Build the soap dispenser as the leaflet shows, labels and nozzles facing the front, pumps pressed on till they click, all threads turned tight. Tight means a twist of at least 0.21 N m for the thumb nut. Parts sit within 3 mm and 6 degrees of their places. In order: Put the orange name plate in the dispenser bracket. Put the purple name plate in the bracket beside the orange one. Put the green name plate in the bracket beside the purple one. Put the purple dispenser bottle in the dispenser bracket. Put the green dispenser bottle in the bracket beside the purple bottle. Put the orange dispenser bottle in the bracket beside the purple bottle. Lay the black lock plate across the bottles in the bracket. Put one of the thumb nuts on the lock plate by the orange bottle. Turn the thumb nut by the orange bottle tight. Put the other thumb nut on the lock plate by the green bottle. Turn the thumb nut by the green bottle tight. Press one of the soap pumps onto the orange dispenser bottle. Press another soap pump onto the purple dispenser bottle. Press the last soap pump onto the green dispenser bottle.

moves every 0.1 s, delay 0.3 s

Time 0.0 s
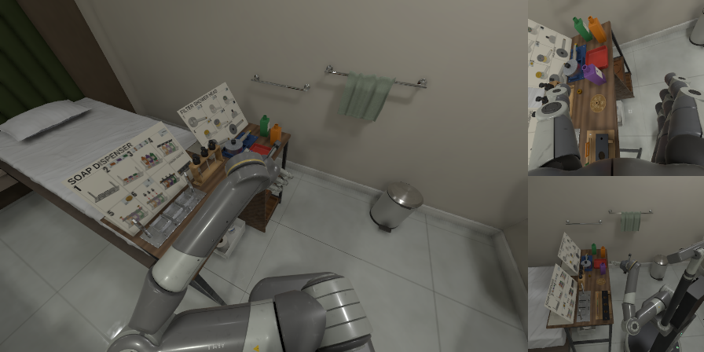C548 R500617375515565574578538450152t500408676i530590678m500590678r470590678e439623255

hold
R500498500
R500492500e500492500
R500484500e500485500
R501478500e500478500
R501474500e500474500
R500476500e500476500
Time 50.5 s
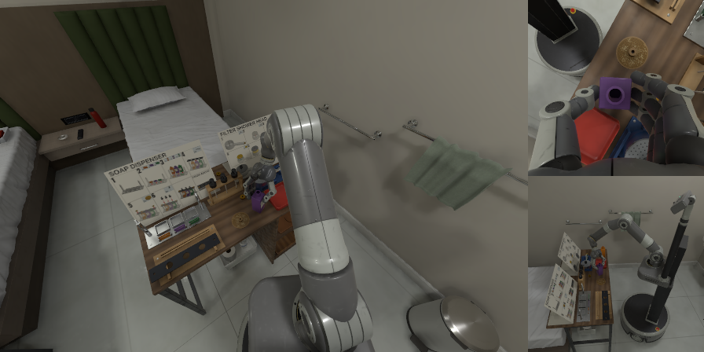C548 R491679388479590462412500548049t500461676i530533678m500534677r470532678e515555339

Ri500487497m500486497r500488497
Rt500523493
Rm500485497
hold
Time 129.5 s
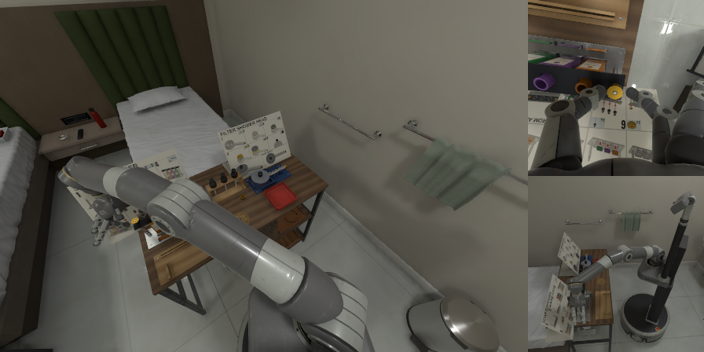C548 R365666348500600501436501423032t500471676i530625657m500526679r470624657e455582309

R500504499500506500500t500509497i500496504m500486494r500493506
R499502499500531500500t500506498i500491508m500490496
R499501500500546500500t500509497i500491507m500487495r500492506
R500501500500550500500t500513495i500492506m500482493r500492506
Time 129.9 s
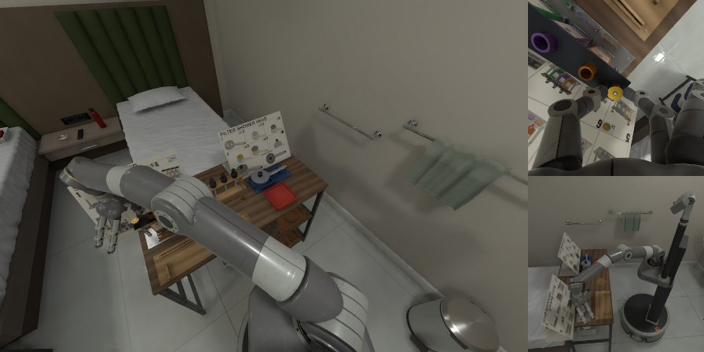C548 R365667348499600501464500407023t500474676i530624658m500521678r470624657e456582310

R500500500500550501500i500492506m500481492r500492506
R500500500499549501500t500515495i500492505m500478492r500492505
R500500500499549501500t500516495i500492505m500477491r500492505
R500500500500550500500i500494504r500492505
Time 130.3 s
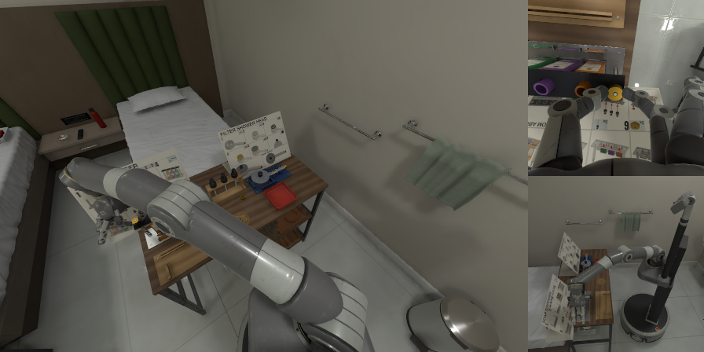C548 R365667348500600501413501450021t500475675i530614666m500520677r470614665e454582308

R500500500500549500500t500515495i500493504m500478491r500492505e495502491
R501500500500549500500t500513495m500479491r500492505
R501500500500549501500t500512496i500497501m500481493r500494503
R501500500500550501500t500511496i500497501
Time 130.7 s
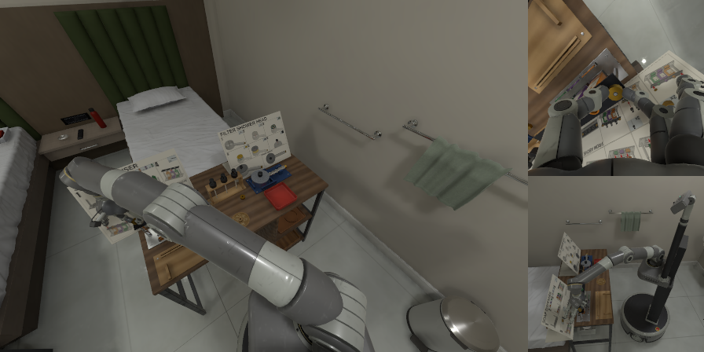C548 R365667348500600501403500524021t500476675i530606671m500520677r470605671e453582306

R501500500500551500500i500497501m500481493
R501500500500552500500i500495502m500481493r500497501
R502500500500552501500t500510497i500495502m500482494
R502500500500552501500
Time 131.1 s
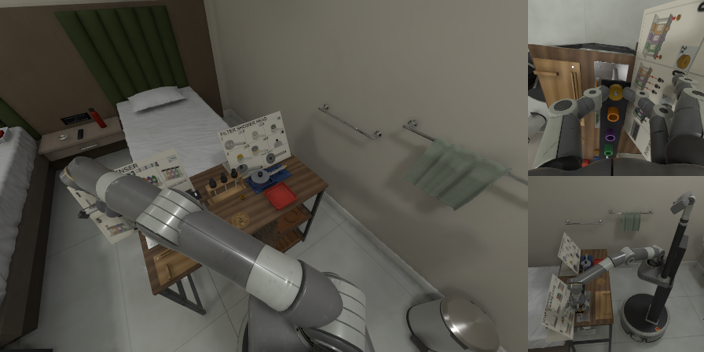C548 R365667348500600501447499585021t500476675i530600674m500521677r470597675e452582302

R502500500499548500500m500483494
R502500499499529500500t500509497
R501500499500510500500m500485494
Rt500508497
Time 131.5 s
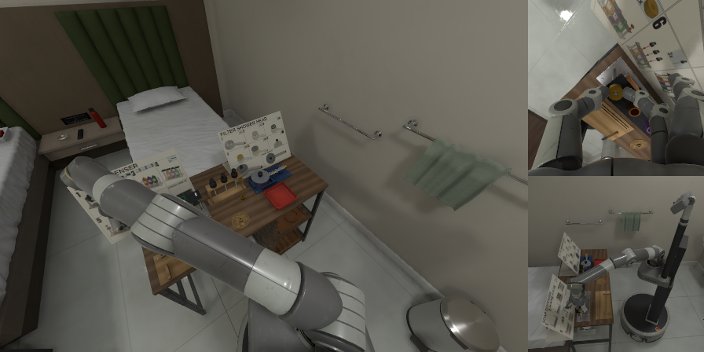C548 R365667349500600501523499597021t500476675i530595676m500521678r470595676e451583300

Rm500486495
Rt500506498m500489496
Rt500502499m500496499
R501499500500497500500t500499500m500501500
R501498500500478500500t500498500m500502500
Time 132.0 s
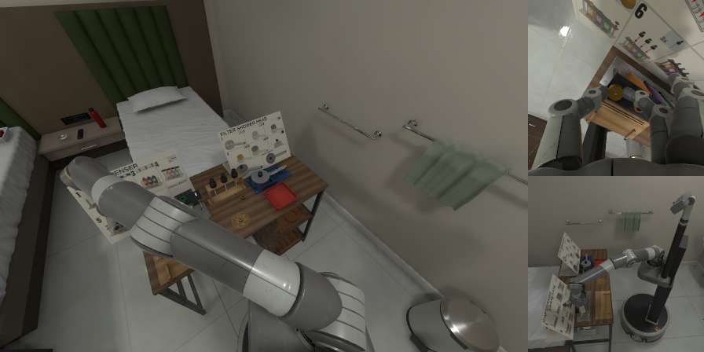C548 R365667348500600501540499592021t500476675i530595676m500521677r470595676e450583299

R501498500500457500500t500497500m500503500
R500498500500449500500t500496500m500503500
R500499500500448499500
R500500500500448499500t500499500i500502499m500502500r500502499
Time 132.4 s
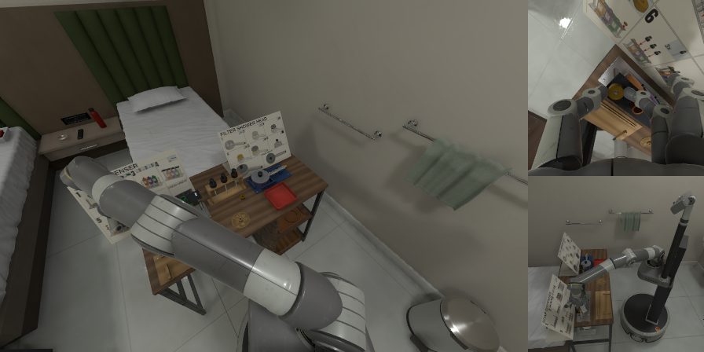C548 R365667348500600501518499598026t500474675i530595676m500523678r470595676e450583299

R500500500500448500500t500499500i500515492m500502500r500515492
R500499500500450500500i500517491m500502500r500520489
R500499500500451499500i500517490r500520488
R500500499500451499500t500499501i500515489r500515489
